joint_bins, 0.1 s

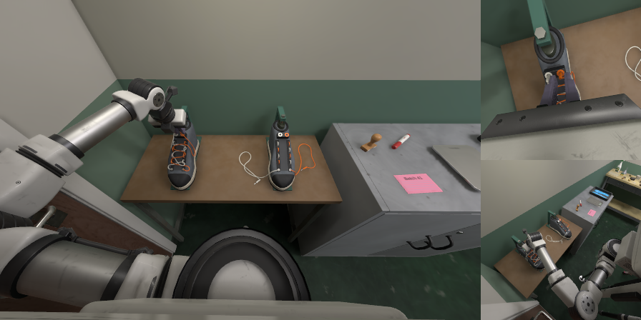R joints -88 103 85 110 86 66 -25, 730 246 188, 44 0 -90, 1 -100 0, 15. Torso joints 615. Base. Camera 246 1 601, 63 1 -77, 1 -100 0

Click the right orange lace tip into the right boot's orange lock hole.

128 128 128 128 129 128 128 35 128 128 128 128
